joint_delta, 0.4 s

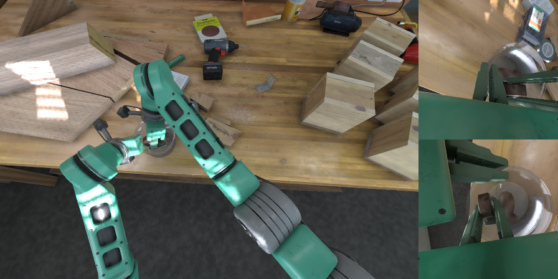R joints -28 29 43 34 153 137 -110, 486 136 72, -23 33 -91, 97 11 -21, 23. L joints -4 -21 42 101 152 101 -25, 523 189 69, 61 -10 -78, 0 -99 12, 6. Torso joints 258. Base. Head -12 68. Camera 256 -12 596, 37 -8 -93, -20 -98 0

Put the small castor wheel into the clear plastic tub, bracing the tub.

R499484473517529454522491 L500499501499501497501498 T501 B500500500 E501500
